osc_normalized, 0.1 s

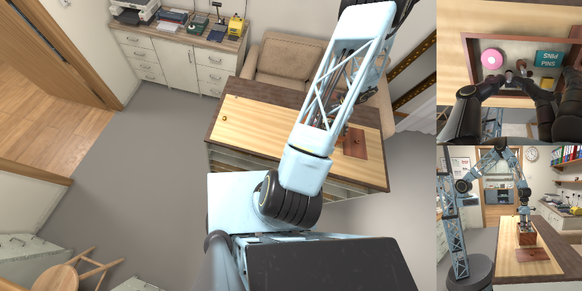R 500 -443 141, 0 0 -100, -34 -94 0, 12, tips 0 -20 176, 30 111 167, 0 16 178, -30 111 167. Camera 1 200 951, 43 -2 -90, -5 -100 0

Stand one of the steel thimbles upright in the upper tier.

[0.005, -0.005, -0.012, 0.000, 0.000, 0.000, 1.00, 0.000, 0.000, 0.000, 0.000, 0.000, 0.000, 0.000, 0.000, 0.000, 0.000, 0.000, 0.000]
